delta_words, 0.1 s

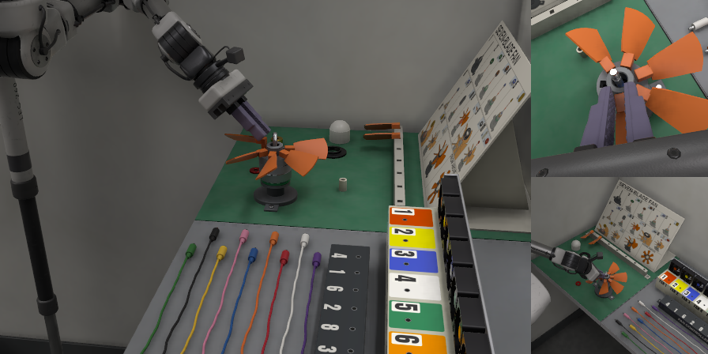R -16 484 1252, 67 70 -25, -38 3 -92, 11. Base. Camera 1437, -1 42 91, 100 1 0

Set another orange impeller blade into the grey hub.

R left 1 down 4 near 1 tipaway 1 tipright 1 close 11 B500500500
